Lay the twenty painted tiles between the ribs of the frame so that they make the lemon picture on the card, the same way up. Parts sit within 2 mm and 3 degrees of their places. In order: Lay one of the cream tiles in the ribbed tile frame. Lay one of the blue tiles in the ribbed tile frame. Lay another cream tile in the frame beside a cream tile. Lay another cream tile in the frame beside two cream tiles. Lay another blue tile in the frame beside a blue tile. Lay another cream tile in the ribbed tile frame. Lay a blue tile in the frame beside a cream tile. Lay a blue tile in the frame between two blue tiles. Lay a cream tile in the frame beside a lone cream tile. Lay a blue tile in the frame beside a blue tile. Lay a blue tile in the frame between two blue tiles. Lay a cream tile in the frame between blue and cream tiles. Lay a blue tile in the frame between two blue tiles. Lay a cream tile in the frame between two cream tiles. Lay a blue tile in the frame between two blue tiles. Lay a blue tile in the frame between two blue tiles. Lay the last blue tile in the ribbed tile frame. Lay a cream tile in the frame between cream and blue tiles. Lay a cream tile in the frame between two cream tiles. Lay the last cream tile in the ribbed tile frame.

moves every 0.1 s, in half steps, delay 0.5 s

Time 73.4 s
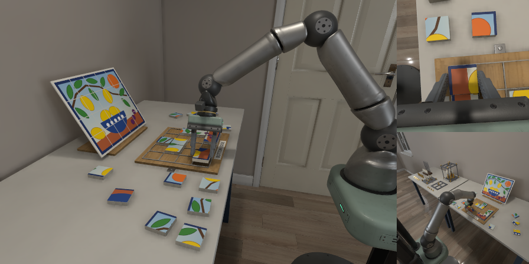C523 R507598427491592461402500522053e590499445

R500512500
R500510500
R500508500
hold
R500502500500500500510
R500502500500500500507
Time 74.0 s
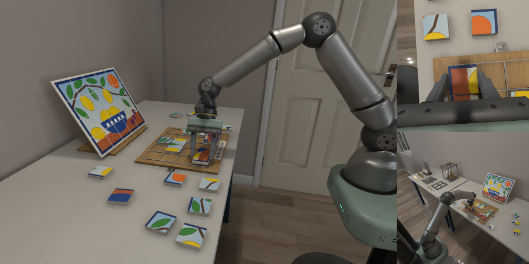C523 R506600427491592461402500522053e589499445

hold
hold
R500498500
R500488500
R499476498500500500506
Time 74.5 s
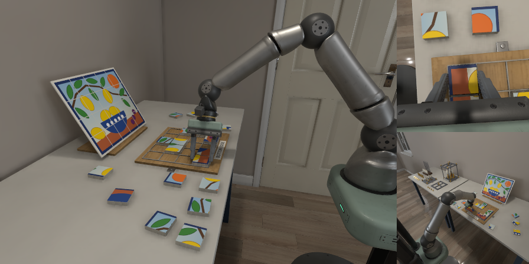C523 R507602427491592461402500522061e589500445

R500466489
R499458477502500499500
R496464450507502497500
R494474422511504495500
R492488397516504496500
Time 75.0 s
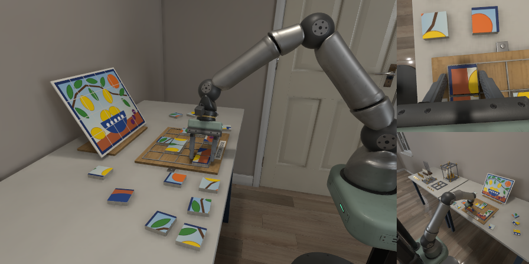C523 R507601427491592461402500522060e589500445

R491498385517504495500
R491502378517504495500
R492502378519504494500
R491502378519504494500
R490504376517504495500
